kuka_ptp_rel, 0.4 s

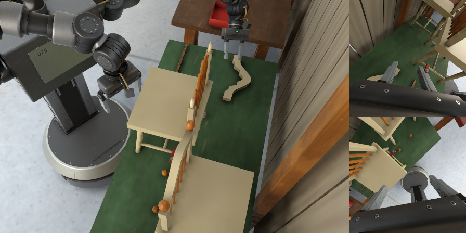R joints 155 -11 -134 89 -25 63 -157, 456 30 534, 0 0 -100, 0 -100 0, 110. L joints 62 95 -77 85 -41 41 -118, 436 611 269, 52 -53 -67, -59 -79 17, 52. Torso joints 556. Base. Camera 981 -229 1375, -38 34 -86, 66 75 1

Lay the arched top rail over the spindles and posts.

R: PTP_REL {A1 0.03, A2 0.03, A3 0.02, A4 0.06, A5 0.00, A6 -0.03, A7 0.01}
L: PTP_REL {A1 -0.10, A2 -8.14, A3 4.09, A4 -13.64, A5 -17.83, A6 -11.11, A7 -7.83}
